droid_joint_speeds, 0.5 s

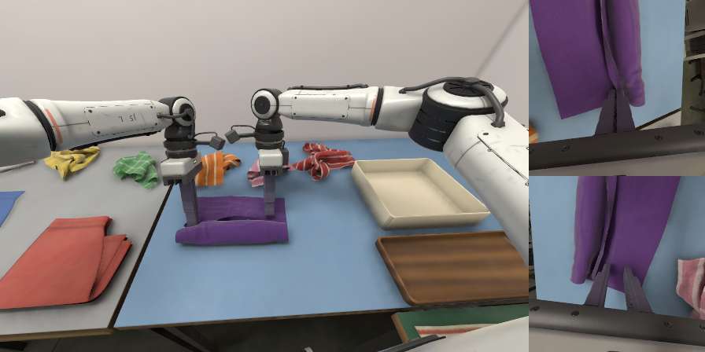R joints 97 25 -102 77 114 -91 -29, 462 -119 24, -31 7 -95, 93 -19 -31, 26. L joints 102 5 -119 56 -50 95 -58, 470 77 23, -41 8 -91, -89 18 41, 2. Torso joints 212. Base. Head -15 42. Camera 151 -22 428, 72 -19 -67, -26 -97 0

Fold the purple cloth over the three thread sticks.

[0.19, 0.06, -0.05, 0.30, -0.08, 0.12, 0.22, 0.48, 0.00, 0.00, 0.00, 0.00, 0.00, 0.00, 0.00, 0.97, -0.002, 0.000, 0.000, 0.000, 0.00, 0.00]
